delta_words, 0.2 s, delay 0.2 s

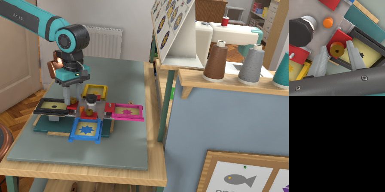R -198 511 900, 0 100 0, -66 0 -75, 36. Camera 620, 5 46 89, 99 -11 0

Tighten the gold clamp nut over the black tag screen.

R right 0 cw 1
